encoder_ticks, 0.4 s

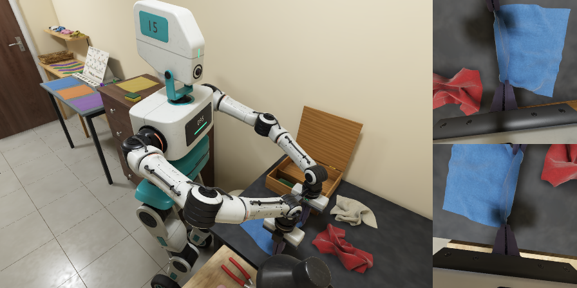R joints 91 24 -116 76 98 -66 -23, 530 -151 32, -1 0 -100, 95 -30 -1, 2. L joints 78 -2 -92 37 84 -80 -67, 591 33 33, 0 0 -100, -96 30 0, 2. Torso joints 366. Base. Camera 543 -703 883, -35 74 -58, 91 42 0
3089,2320,733,2915,3164,1293,1792,2,2936,2022,1006,2472,2999,1141,1286,2,366,0,0,2048

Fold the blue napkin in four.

3080,2321,719,2931,3123,1326,1854,0,2924,2075,994,2569,2966,1194,1301,0,366,0,0,2048
